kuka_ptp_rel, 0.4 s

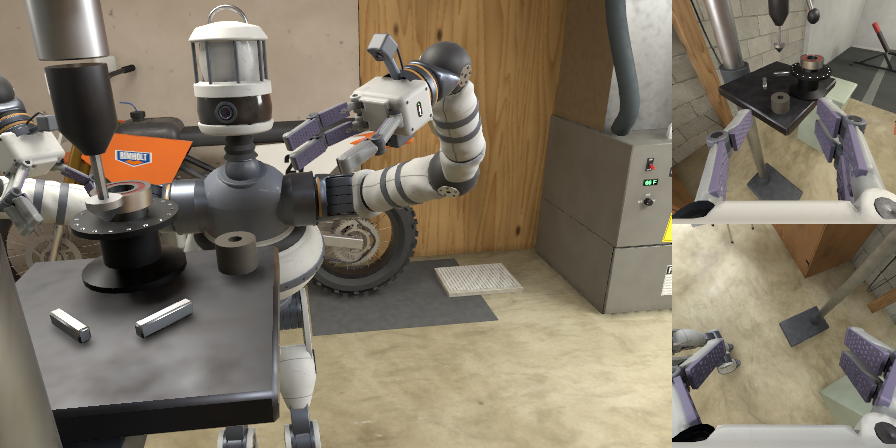R joints 148 72 105 108 127 95 -11, 330 -240 1129, 36 50 -79, 88 -47 11, 120. L joints 131 39 118 66 112 67 -14, 555 137 1264, 58 -75 -31, -79 -61 1, 72. Torso joints 402. Camera 1133 99 1410, -93 8 -37, 10 99 -3

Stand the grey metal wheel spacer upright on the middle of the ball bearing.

L: PTP_REL {A1 0.73, A2 -5.72, A3 -0.30, A4 -8.69, A5 0.25, A6 0.22, A7 -4.25}
